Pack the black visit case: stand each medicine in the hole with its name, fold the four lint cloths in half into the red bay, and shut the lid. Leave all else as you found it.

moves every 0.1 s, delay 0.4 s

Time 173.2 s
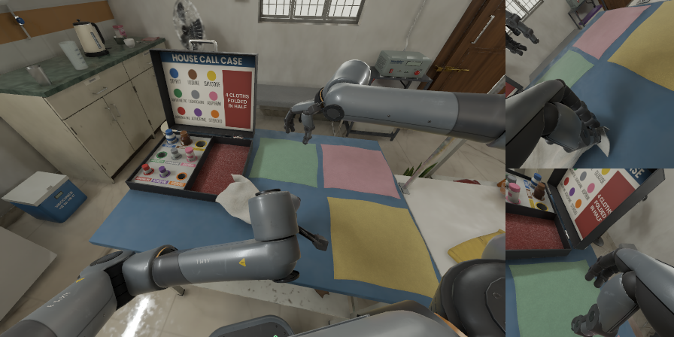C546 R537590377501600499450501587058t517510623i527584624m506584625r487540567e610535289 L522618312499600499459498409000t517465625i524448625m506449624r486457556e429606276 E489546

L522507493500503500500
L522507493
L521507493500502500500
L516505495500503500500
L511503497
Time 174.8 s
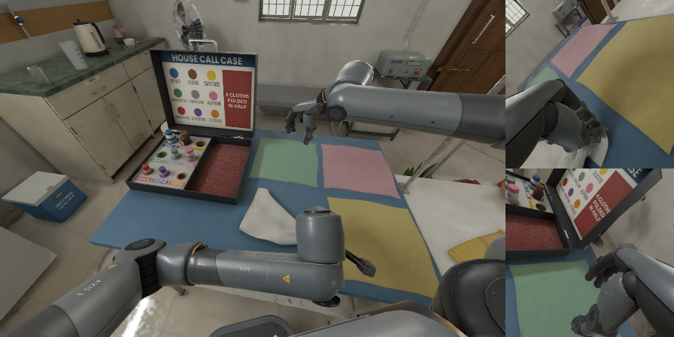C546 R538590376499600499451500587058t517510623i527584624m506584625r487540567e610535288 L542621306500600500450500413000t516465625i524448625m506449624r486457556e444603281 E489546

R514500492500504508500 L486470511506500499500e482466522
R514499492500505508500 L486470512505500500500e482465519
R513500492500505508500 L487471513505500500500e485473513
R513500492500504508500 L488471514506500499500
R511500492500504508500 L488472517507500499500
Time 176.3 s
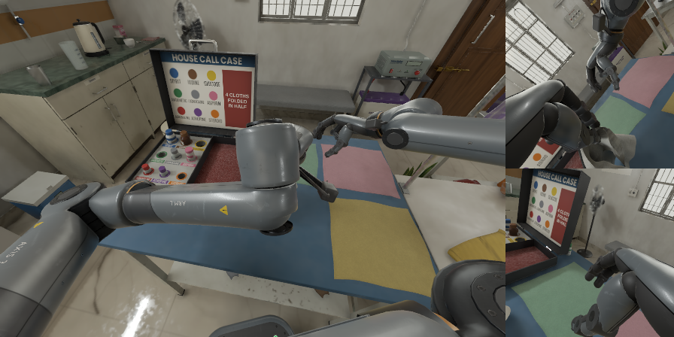C546 R555590364455589506479482596058t517510623i527584624m506584625r487540567e618527259 L522574331506594534451533419000t516465625i524448625m506449624r486457556e424575296 E489546

R499504492498504508500 L488478524508500499500
R499503492498504508500 L489479524508500499500
R499503493499504508500 L489480523508500499500
R499502494499503506500 L491485518506500499500
R499502496499502504500 L494490512504500499500
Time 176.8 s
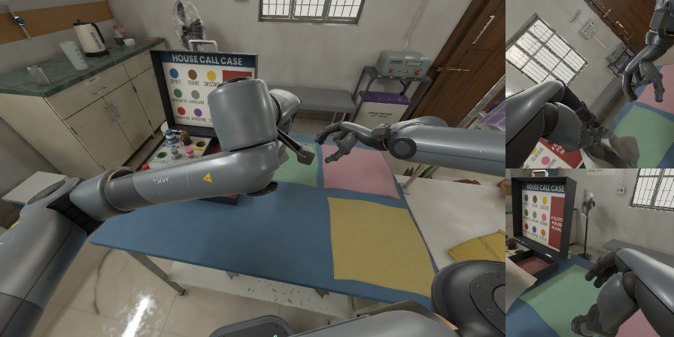C546 R555592359442581508489482598058t517510623i527584624m506584625r487540567e618525255 L515560343508588546452544424000t516465625i524448625m506449624r486457556e420572295 E489546

R500501498
L499499501
L500500500
hold
hold
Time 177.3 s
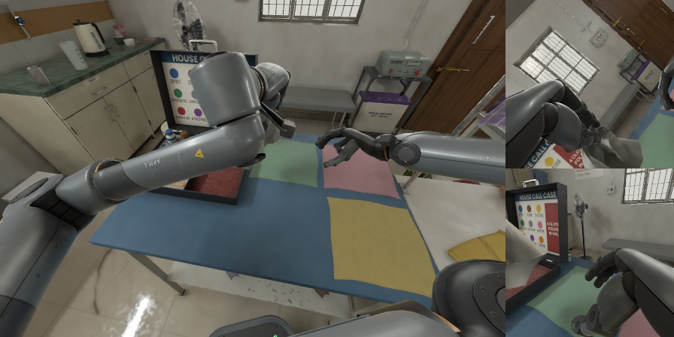C546 R554593356434574510497483599058t517510623i527584624m506584625r487540567e618525252 L511552353509583556453553429000t516465625i524448625m506449624r486457556e416569295 E489546

hold
hold
hold
hold
hold
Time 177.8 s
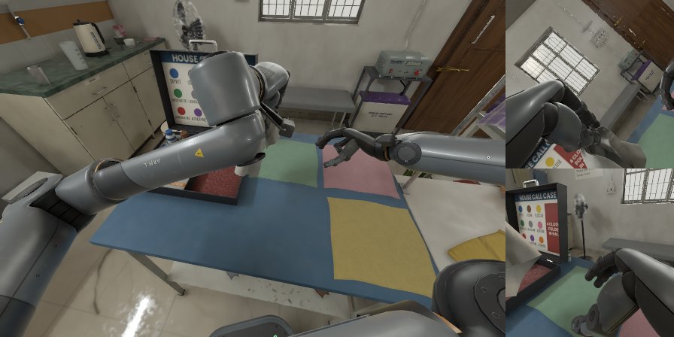C546 R554593356434574510497484599058t517510623i527584624m506584625r487540567e618525252 L511552353509583556453553429000t516465625i524448625m506449624r486457556e416569295 E489546

hold
hold
hold
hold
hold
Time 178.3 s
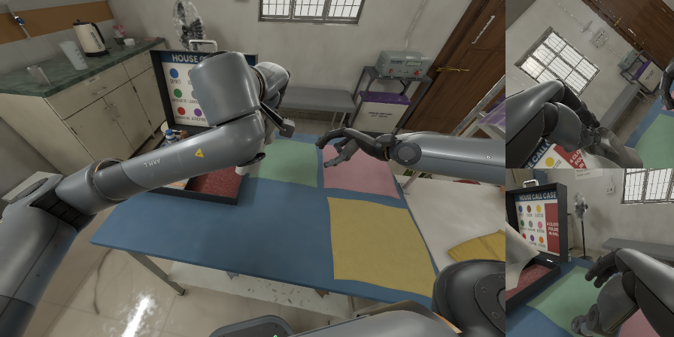C546 R554593356434575510497484599058t517510623i527584624m506584625r487540567e618525252 L511552353509583556453553429000t516465625i524448625m506449624r486457556e416569295 E489546

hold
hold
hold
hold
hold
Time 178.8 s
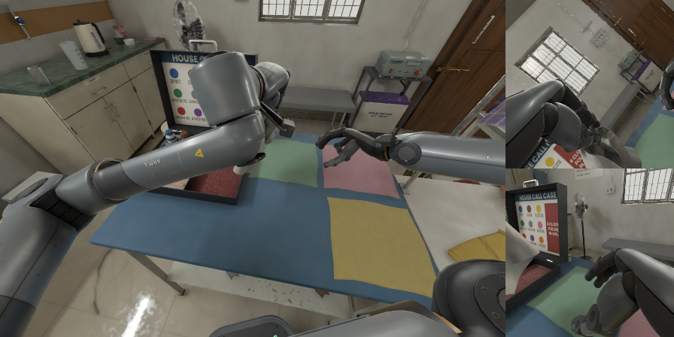C546 R554593356434575510497484599058t517510623i527584624m506584625r487540567e618525252 L511552353509583556453553429000t516465625i524448625m506449624r486457556e416569295 E489546

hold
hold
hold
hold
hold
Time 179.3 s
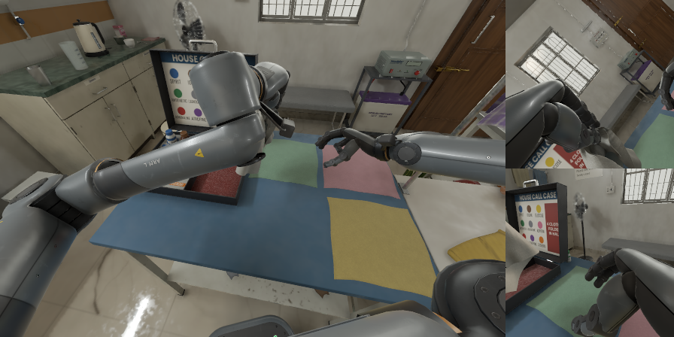C546 R554593356434575510497484599058t517510623i527584624m506584625r487540567e618525252 L511552353509583556453553429000t516465625i524448625m506449624r486457556e416569295 E489546

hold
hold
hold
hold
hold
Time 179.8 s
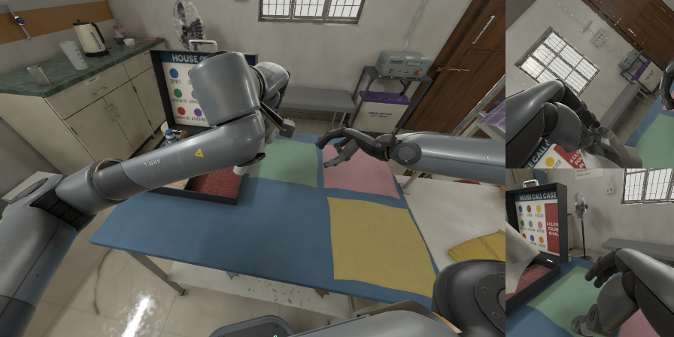C546 R554593356434575510497484599058t517510623i527584624m506584625r487540567e618525252 L511552353509583556453553429000t516465625i524448625m506449624r486457556e416569295 E489546

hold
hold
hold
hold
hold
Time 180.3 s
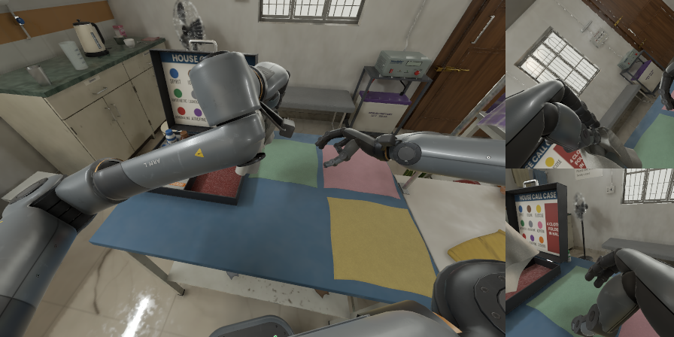C546 R554593356434575510497484599058t517510623i527584624m506584625r487540567e618525252 L511552353509583556453553429000t516465625i524448625m506449624r486457556e416569295 E489546

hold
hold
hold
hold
R502501501 L500502494
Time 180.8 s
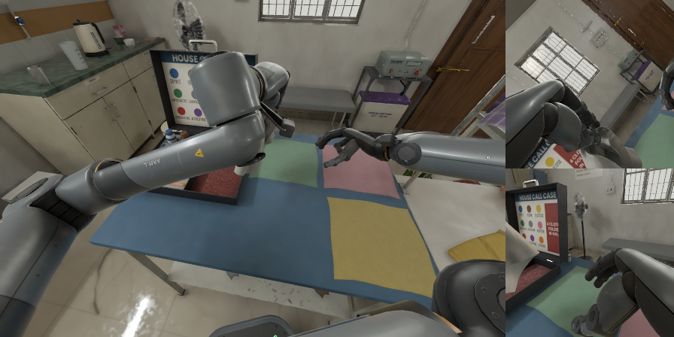C546 R554593356434575510497484599058t517510623i527584624m506584625r487540567e618525252 L511552353509583556453553429000t516465625i524448625m506449624r486457556e416569295 E489546

R503501502499500500500 L500505488499500500500
R504501502498499500500 L501507483498500500500
R505503502498498501500 L501508480497500500500
R506502503498498501500 L501508479497500501500
R506502503498498500500 L501509479497500501500
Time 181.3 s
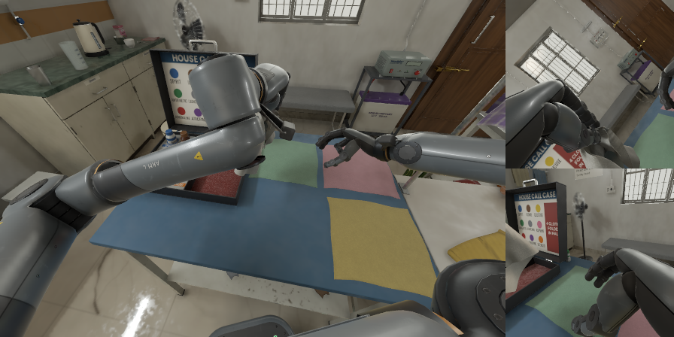C546 R555593357434575510497484599058t517510623i527584624m506584625r487540567e618526252 L511553351509583555453553429000t516465625i524448625m506449624r486457556e416570295 E489546

R506502502498498500500 L501509479497500500500e499502499
R506502502 L501509479497500500500
R506502503498499500500 L501512481496500501500
R505503503498498501500 L502515483496500501500
R506503503498498501500 L503517487495500501500
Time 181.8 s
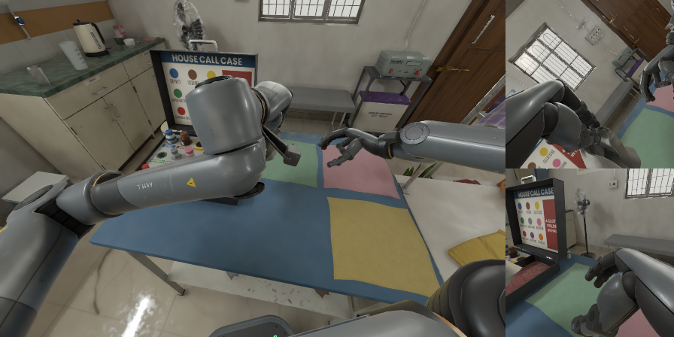C546 R558595358433574505494487599058t517510623i527584624m506584625r487540567e619528253 L511558340509585551453549427000t516465625i524448625m506449624r486457556e416573294 E489546

R506502503498499500500 L504520491495500501500
R506502503498499500500 L507520498495500501500
R505503502498498501500 L509518505495499501500
R506503503498498501500 L511515512496499501500
R506502503498498500500 L512512516
